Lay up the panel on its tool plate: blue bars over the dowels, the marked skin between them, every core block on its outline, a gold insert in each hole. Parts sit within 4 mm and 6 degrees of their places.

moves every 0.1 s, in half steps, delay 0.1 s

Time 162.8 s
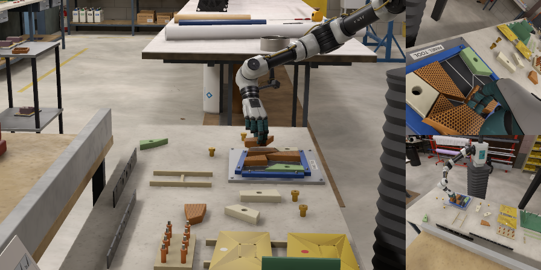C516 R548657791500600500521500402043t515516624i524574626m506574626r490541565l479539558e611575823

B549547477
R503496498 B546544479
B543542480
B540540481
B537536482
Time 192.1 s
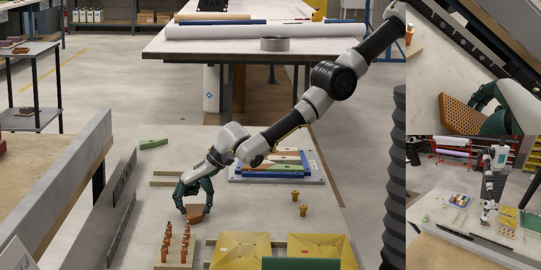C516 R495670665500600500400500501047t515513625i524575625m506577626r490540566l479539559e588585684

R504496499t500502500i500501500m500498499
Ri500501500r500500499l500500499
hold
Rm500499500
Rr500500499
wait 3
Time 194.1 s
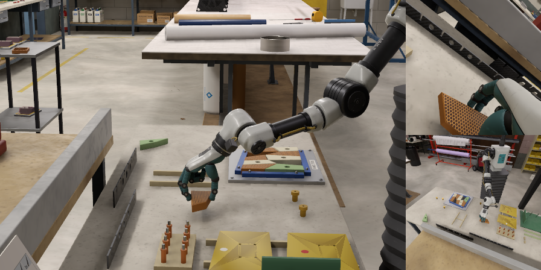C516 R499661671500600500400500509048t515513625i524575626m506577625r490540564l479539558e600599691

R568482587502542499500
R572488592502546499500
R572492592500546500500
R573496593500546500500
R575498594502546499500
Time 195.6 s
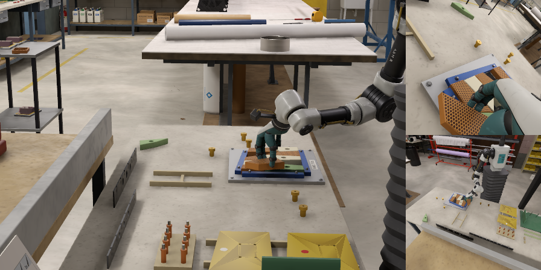C516 R553657739499600500471500596048t515513625i524575626m506577625r490540564l479539558e638609746

R572496592502546499500
R567496585502542499500
R555496571499536498500
R539496548499526498500
R518498522
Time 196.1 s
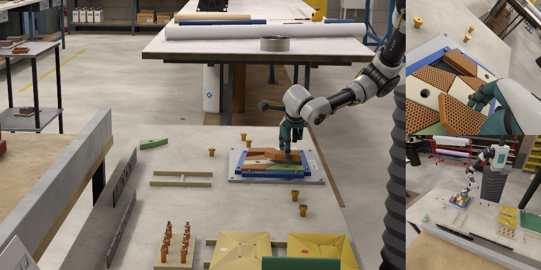C516 R568657759500600500503500600048t515513625i524575626m506577625r490540564l479539558e640596767

R504498502502504499500
hold
hold
hold
hold
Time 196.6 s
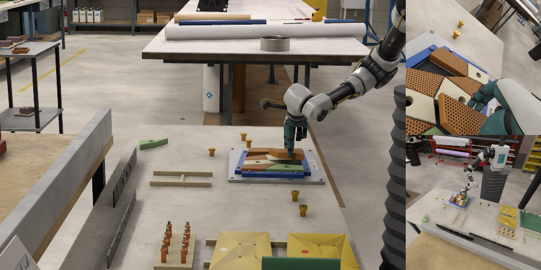C516 R571657762500600500509500600048t515513625i524575626m506577625r490540564l479539558e640592770

R499500498
R496500498
hold
hold
hold
R502502499500500507500
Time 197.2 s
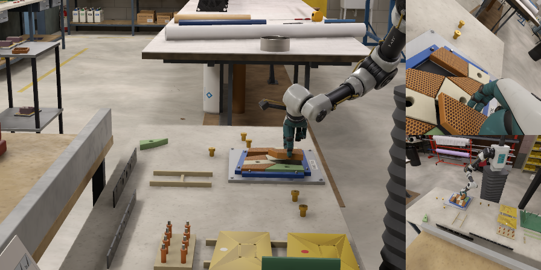C516 R570658762500600500509500600048t515513625i524575626m506577625r490540564l479539558e640593770

R504506499500498514500
R506514498502498513500
R505518497501498509500
R502522496
R500520497
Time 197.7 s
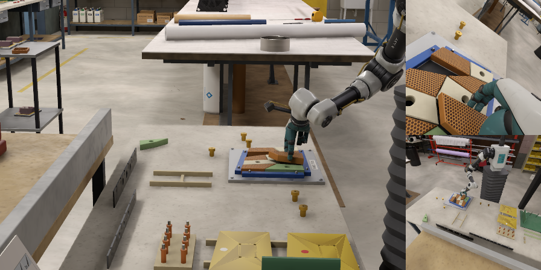C516 R571661762492600501508500600048t515513625i524575626m506577625r490540564l479539558e644594769

R499514498t500501500m500499500
Rt500499500i500501500m500501500
Rt500496500i500504500m500504500
Rt500495500i500505500m500505500
Rt500497500
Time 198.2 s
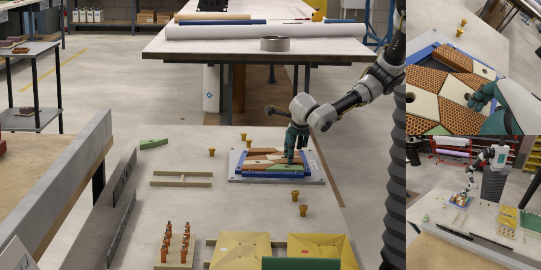C516 R571664762492600501508500600054t515510625i524578626m506580625r490540564l479539558e645596767

Rt501500500i500505500m500503500r500500501
Rt500501500i500503500l500500501
Rm500501500
Rt500501500r500500501
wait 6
R495472496
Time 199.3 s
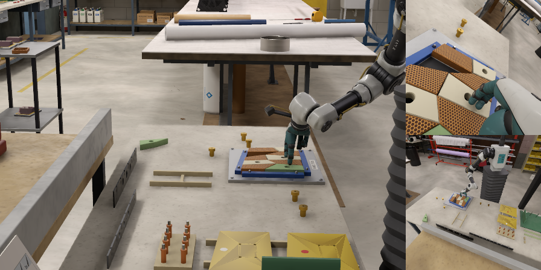C516 R571664762492600501508500600057t515510625i524583626m506583625r490540566l478539559e645596767

R487448499
R459436504499494498500
R430442512500488497500
R404454516500484497500
R396470519499484496500
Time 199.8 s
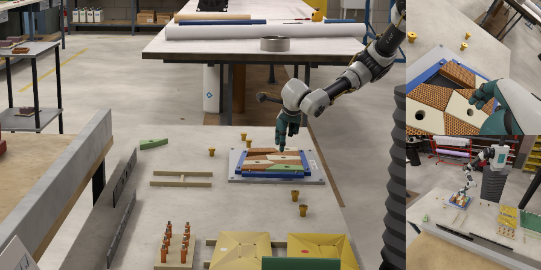C516 R559651765493600500501500600057t515510625i524583626m506583625r490540566l478539559e633587774

R393484519499484496500
R391490518500482497500
R392496517500482497500
R391498518502482499500
R393500519503482498500
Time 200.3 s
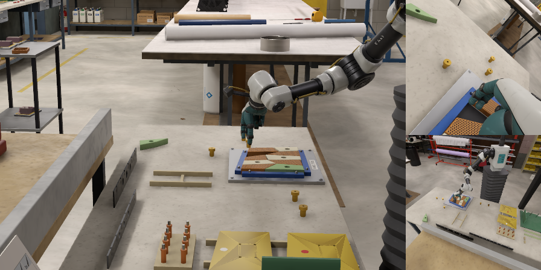C516 R532650770497600498487501599057t515510625i524583626m506583625r490540566l478539559e617594760

R393498519503482498500
R399498517502484499500
R408498515502486499500
R423498512502486499500
R438496509502488499500
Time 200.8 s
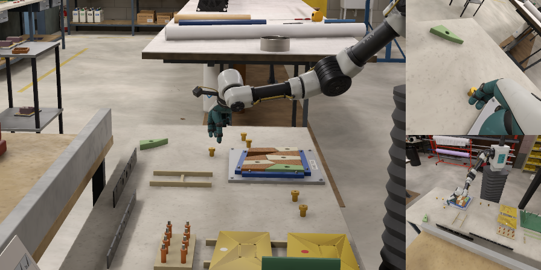C516 R507650775500600499474501596057t515510625i524583626m506583625r490540566l478539559e595591740

R450496508503490500500
R468498503503494500500
hold
hold
hold
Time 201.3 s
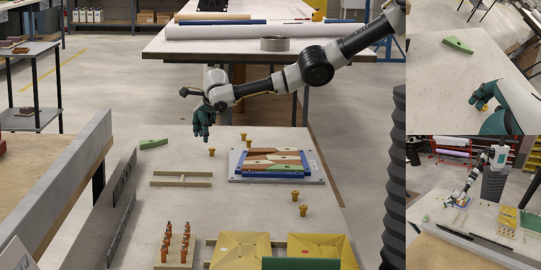C516 R499650777501600500469500595057t515510625i524583626m506583625r490540566l478539559e584583732

hold
hold
hold
R503494498
Re501504504
hold
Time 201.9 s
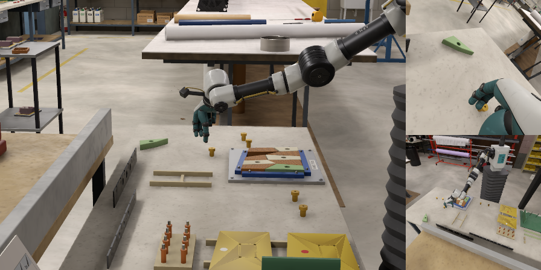C516 R499650777500600500469500595057t515510625i524583626m506583625r490540566l478539559e584584732

Re505520511
Re506522513
R507494500e508528514
Re506526515
Re504528517
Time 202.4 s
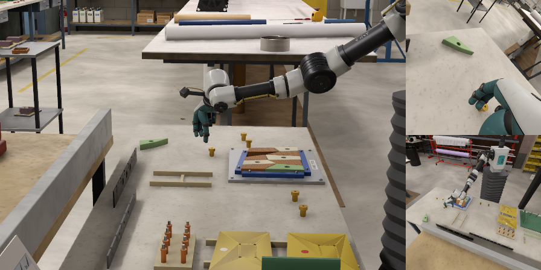C516 R500650777500600500469500595057t515510625i524583626m506583625r490540566l478539559e586589734

R503494498e504532517
Re503534518
Re503536518
Re501536519
Re499538520
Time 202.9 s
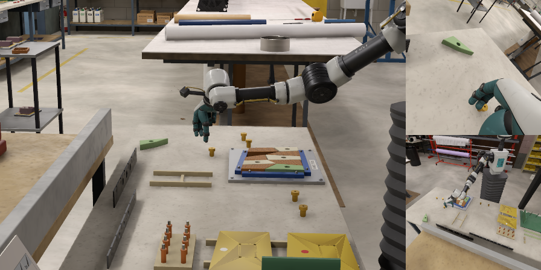C516 R500650777500600500469500595057t515510625i524583626m506583625r490540566l478539559e589600740

Re499536520
Re498536518
Re497534520
Re495534518
Re495532518
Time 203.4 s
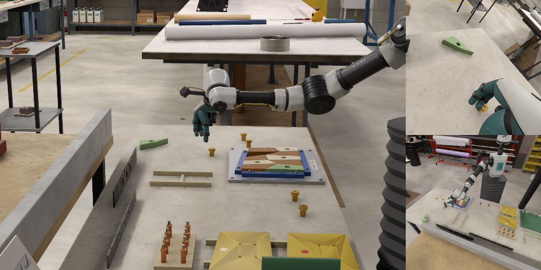C516 R500650777500600500469500595057t515510625i524583626m506583625r490540566l478539559e589609745

Re494530516
Re494530516
Re493530517
Re493530517
Re493530517
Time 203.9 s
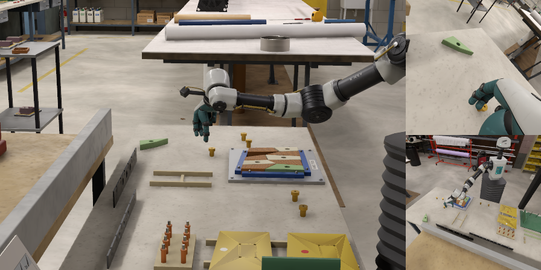C516 R500650777500600500469500595057t515510625i524583626m506583625r490540566l478539559e588617749

Re491528516
Re491526516
Re491524516
Re491524516
Re490524514
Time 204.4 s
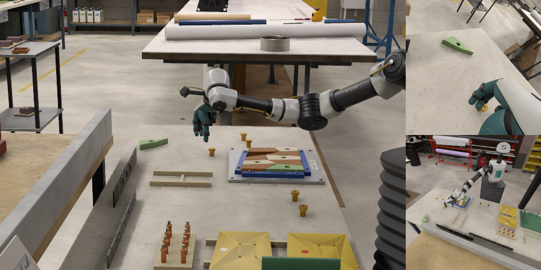C516 R500649777500600500469500595057t515510625i524583626m506583625r490540566l478539559e586624754

Re490524514
Re490522514
Re489518512
R504498499e492516510
Re495512506
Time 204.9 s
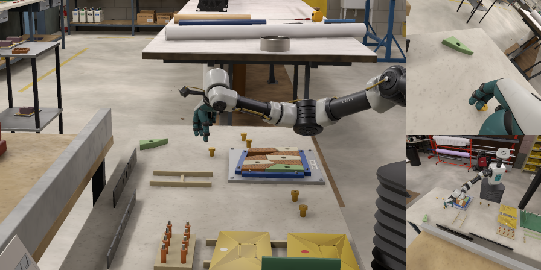C516 R500649777500600500469500595057t515510625i524583626m506583625r490540566l478539559e584629757

Re495510503
hold
Re496508501
hold
hold
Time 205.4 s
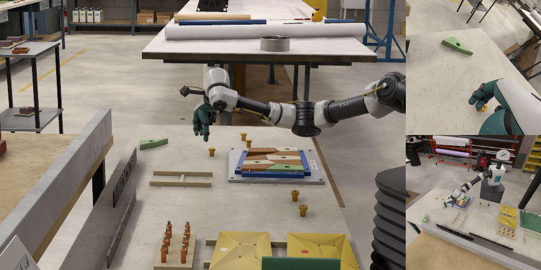C516 R500650776500600500469500595057t515510625i524583626m506583625r490540566l478539559e584631758

hold
hold
hold
R512500531500508500500
R522500563500516500500
R531496593500524500500
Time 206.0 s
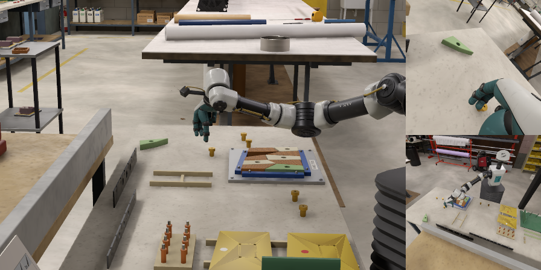C516 R501650780500600500472500596057t515510625i524583626m506583625r490540566l478539559e586628762

R535496602500528500500
R536496607500530500500
R536498607501530502500
R537498608501530502500
R539502607501530502500
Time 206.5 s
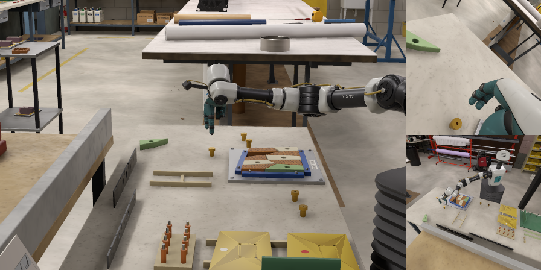C516 R508650806500600500496500600057t515510625i524583626m506583625r490540566l478539559e590616770

R534512591500526500500
R528522575502522499500
R524528559502518499500
R519542538502512499500
R514552520502506499500
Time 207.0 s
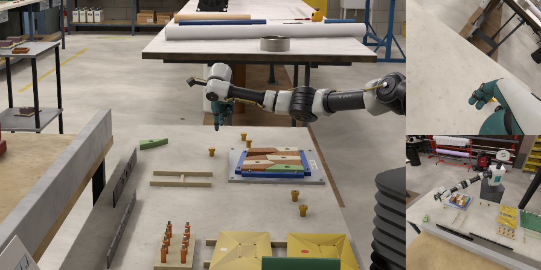C516 R515654827500600499517501599057t515510625i524583626m506583625r490540566l478539559e580619761

R508540504502502499500
hold
R507498495
hold
hold
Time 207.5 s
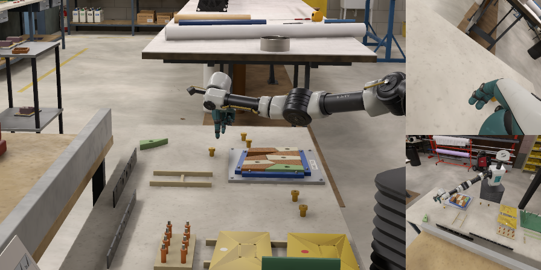C516 R515661829500600500518500598057t515510625i524583626m506583625r490540566l478539559e578620758

hold
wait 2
B499499501
B496496504
B493494507
B490491509
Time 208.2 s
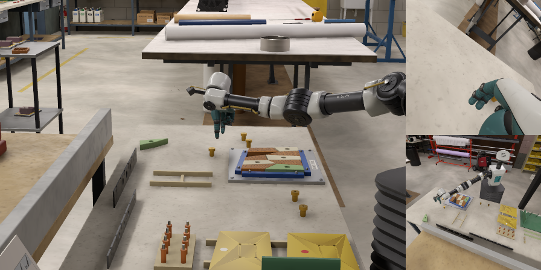C516 R514661829500600500517500598057t515510625i524583626m506583625r490540566l478539559e578620759

B487488512
B484485515
B482483518
B480481519
B477479522
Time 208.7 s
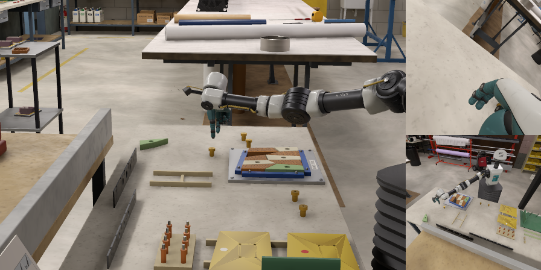C516 R509661831500600500512500599057t515510625i524583626m506583625r490540566l478539559e577620764

B474477525
B472474527
B471472528
B469471529
B468469532
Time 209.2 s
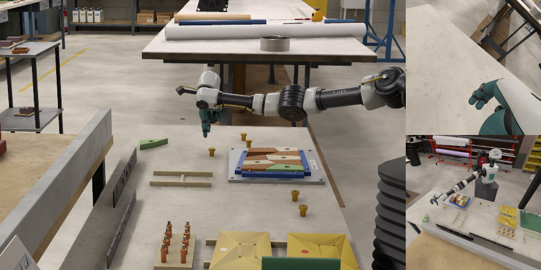C516 R502661833500600500504500600057t515510625i524583626m506583625r490540566l478539559e575620771

B466468533
B465467534
B464466535
B464465536
B463464537
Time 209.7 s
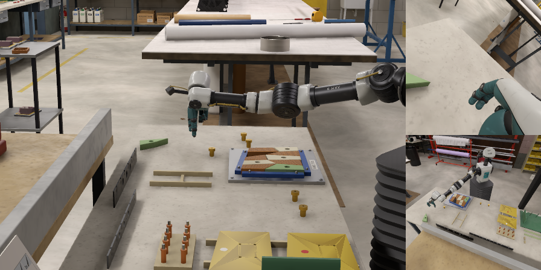C516 R490661835500600500491500600057t515510625i524583626m506583625r490540566l478539559e571620782

B462464537
B462464537
B462464536
B463465536
B463465536
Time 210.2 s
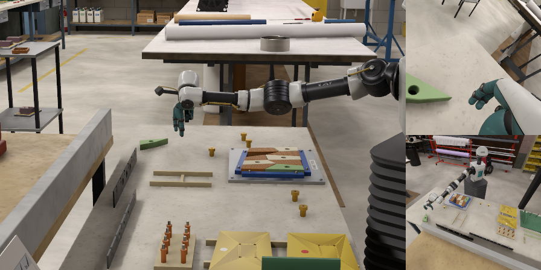C516 R476661835500600500477500597057t515510625i524583626m506583625r490540566l478539559e563620795

B464465536
B465466534
B466468533
B467469532
B469470531
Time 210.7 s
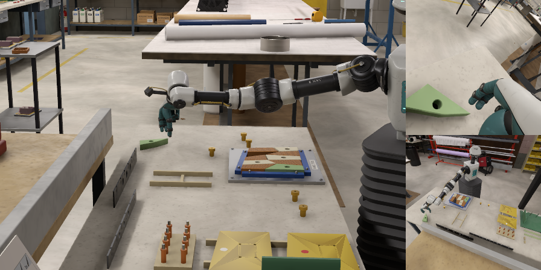C516 R465662834501600500466500594057t515510625i524583626m506583625r490540566l478539559e556620805

B471472528
R507496500 B473474526
B475476524
B477479522
B479481520
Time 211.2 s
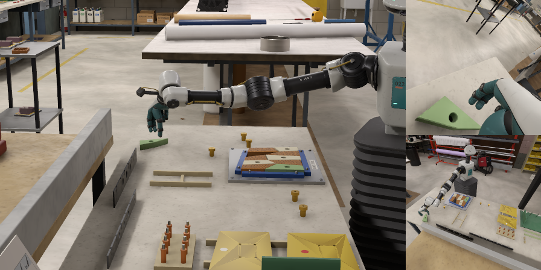C516 R456662832501600500457500590057t515510625i524583626m506583625r490540566l478539559e549620811

B482484518
B485486515
B487489512
B490491509
B493494506
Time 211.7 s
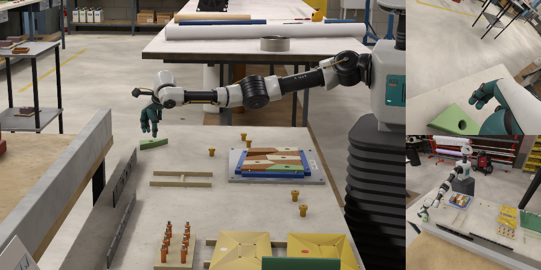C516 R452662831501600500453500588057t515510625i524583626m506583625r490540566l478539559e546620814

B496496504
hold
hold
hold
hold
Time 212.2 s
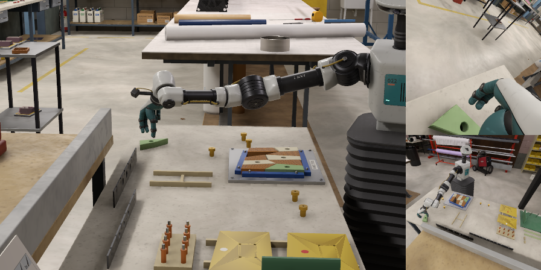C516 R451661830500600500452500588057t515510625i524583626m506583625r490540566l478539559e545620815

hold
R511514509
R512532514
R512542514
R510536508
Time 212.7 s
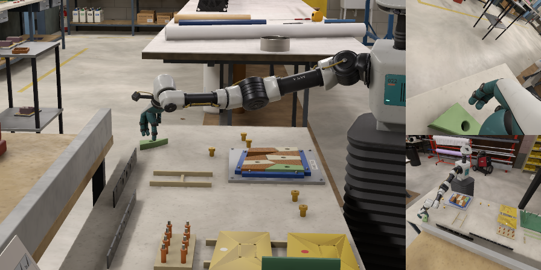C516 R451667832500600500452500588057t515510625i524583626m506583625r490540566l478539559e546623818

R510520503
R508504501
hold
Rt500504500i500495500m500495500
hold
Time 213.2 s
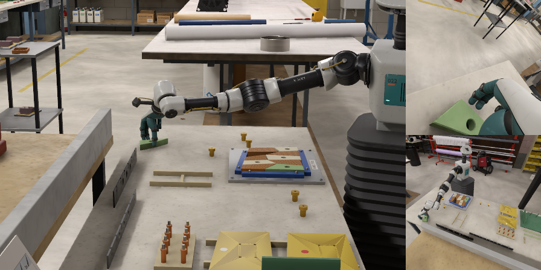C516 R452670832500600500452500588056t515511625i524582626m506582625r490540566l478539559e546624817

Rt500504500i500495500m500495500
R508496501t500504500i500495500m500495500
Rt500504500i500495500m500495500
Rt500504500i500494500m500495500
R508496501t500505500i500494500m500495500
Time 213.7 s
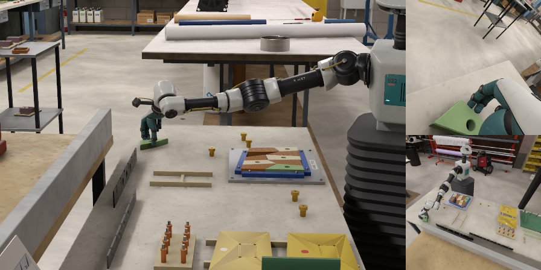C516 R452670832500600500452500588041t515517625i524573626m506573625r490540566l478539559e546624817

Rt500500499i500499500m500495500
Rm500495500
Rm500494500
Rt500503500i500497500m500500499
Rr500500499
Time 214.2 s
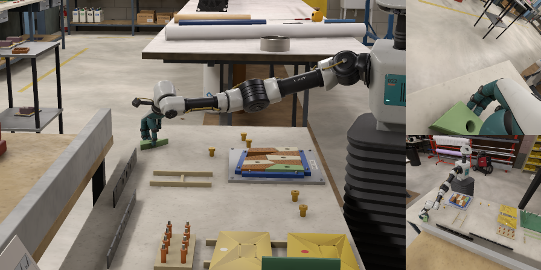C516 R452670832500600500452500588039t515516624i524572626m506568626r490540566l478539559e546624817

Rl501500499
hold
Rr500500499
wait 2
R509476499
R511456492
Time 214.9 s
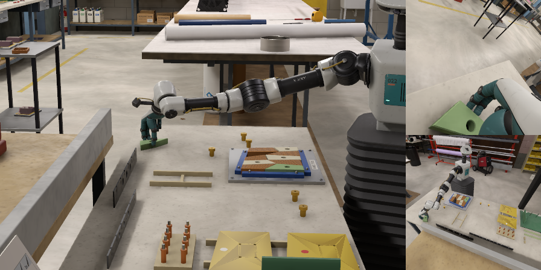C516 R452670832501600500452500588038t515517624i524571626m506570625r490540565l479539558e546624817

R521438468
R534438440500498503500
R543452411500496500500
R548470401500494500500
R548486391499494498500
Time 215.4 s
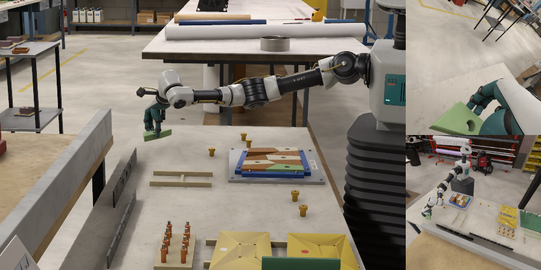C516 R458658815500600500450500587038t515517624i524571626m506570625r490540565l479539558e547625822

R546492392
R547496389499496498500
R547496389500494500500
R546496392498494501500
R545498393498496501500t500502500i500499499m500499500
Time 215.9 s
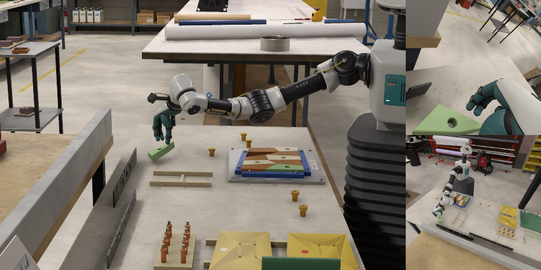C516 R468658788500600500446500584036t515519624i524570626m506569625r490540565l479539558e550634805

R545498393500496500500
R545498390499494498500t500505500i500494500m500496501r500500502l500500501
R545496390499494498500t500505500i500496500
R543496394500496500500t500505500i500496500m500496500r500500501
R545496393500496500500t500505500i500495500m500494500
